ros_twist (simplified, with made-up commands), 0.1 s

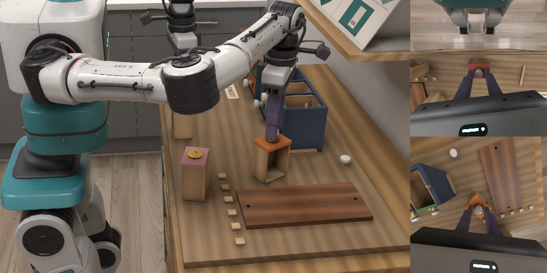R 512 -200 145, 0 0 -100, -45 -89 0, 35. L 324 17 145, 0 0 -100, -15 99 0, 35. Base. Camera 225 -1178 724, 11 85 -51, 99 -12 2

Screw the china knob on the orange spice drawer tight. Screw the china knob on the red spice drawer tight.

right_twist: {linear: {x: 0.000, y: 0.000, z: 0.000}, angular: {x: 0.00, y: 0.00, z: 2.04}}
right_gripper: {position: 0.035}
left_twist: {linear: {x: 0.000, y: 0.000, z: 0.000}, angular: {x: 0.00, y: 0.00, z: 2.05}}
left_gripper: {position: 0.035}
cmd_vel: {linear: {x: 0.000, y: 0.000}, angular: {z: 0.00}}
